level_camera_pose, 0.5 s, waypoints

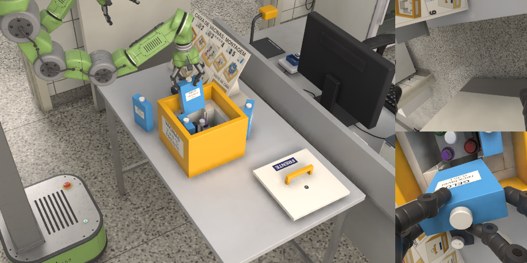R -17 1073 1421, 11 99 4, -96 12 -24, 48, tips 19 -17 145, 18 48 147, -18 10 145, -18 -47 147. L -308 1027 1859, 50 82 30, -80 56 -20, 126, tips 18 74 147, 18 -74 147, -18 -74 147, -18 74 147. Base. Camera 1355, 1 68 73, 100 -1 0
R496768605511599504404512476048t500500500i500500500m500500500r500500500 L423757715550582530420556480126t500500500i500500500m500500500r500500500 B500500500

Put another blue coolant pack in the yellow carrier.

R495771606510599505404511476034t499504499i500484500m500490496r500518499 B500501500
